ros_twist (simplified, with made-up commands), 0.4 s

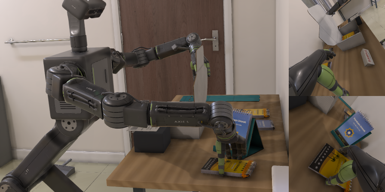R 603 -263 16, 0 0 -100, 15 99 0, 96, tips 19 0 126, 21 111 122, 4 110 125, -12 109 121, -28 110 99. L 412 436 143, 5 -16 -99, -34 93 -17, 96, tips 15 18 120, 21 -111 121, 4 -112 122, -13 -112 118, -28 -110 98. Base. Camera 717 -1462 539, -28 93 -23, 96 27 -7

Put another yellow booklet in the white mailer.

right_twist: {linear: {x: 0.000, y: 0.000, z: 0.022}, angular: {x: 0.00, y: 0.00, z: 0.00}}
right_gripper: {position: 0.081}
right_thumb: {thumb_x: -0.001, thumb_y: 0.005, thumb_z: -0.001}
right_index: {index_x: 0.000, index_y: 0.003, index_z: -0.001}
right_middle: {middle_x: 0.000, middle_y: -0.003, middle_z: 0.001}
right_ring: {ring_x: 0.001, ring_y: -0.016, ring_z: 0.003}
right_little: {little_x: 0.000, little_y: 0.000, little_z: 0.000}
left_twist: {linear: {x: 0.000, y: 0.000, z: 0.000}, angular: {x: 0.00, y: 0.00, z: 0.00}}
left_gripper: {position: 0.096}
left_thumb: {thumb_x: 0.000, thumb_y: 0.000, thumb_z: 0.000}
left_index: {index_x: 0.000, index_y: 0.000, index_z: 0.000}
left_middle: {middle_x: 0.000, middle_y: 0.000, middle_z: 0.000}
left_ring: {ring_x: 0.000, ring_y: 0.000, ring_z: 0.000}
left_little: {little_x: 0.000, little_y: 0.000, little_z: 0.000}
cmd_vel: {linear: {x: 0.000, y: 0.000}, angular: {z: 0.000}}
